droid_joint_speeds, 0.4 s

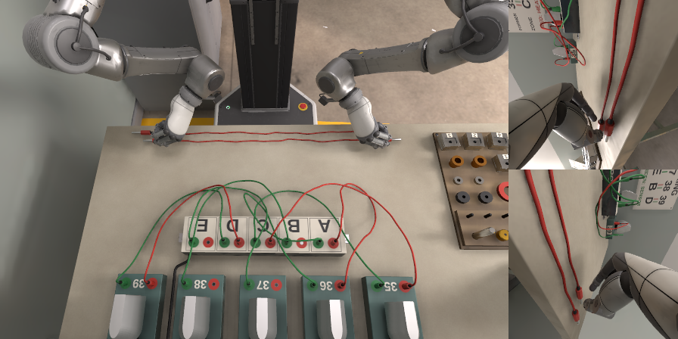R joints 69 36 -136 125 27 -115 114, 427 -308 37, 0 -82 -58, 100 0 0, 8, tips 16 33 134, 17 67 136, 6 47 81, -11 43 72. L joints 62 43 -132 122 16 -113 106, 429 344 21, 0 82 -57, -100 0 0, 9, tips 16 -33 135, 17 -68 136, 7 -47 80, -11 -43 72. Torso joints 829. Base. Camera 888 8 844, -40 -4 -92, -1 100 -4

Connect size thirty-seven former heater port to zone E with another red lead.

[-0.07, -0.05, -0.01, -0.15, -0.03, 0.06, 0.00, 0.92, 0.000, 0.000, 0.000, 0.000, 0.000, 0.000, 0.000, 0.000, 0.000, 0.000, 0.000, 0.000, 0.04, -0.02, -0.01, -0.08, 0.03, 0.09, -0.01, 0.91, 0.000, 0.000, 0.000, 0.000, 0.000, 0.000, 0.000, 0.000, 0.000, 0.000, 0.000, 0.000, -0.001, 0.000, 0.000, 0.000]
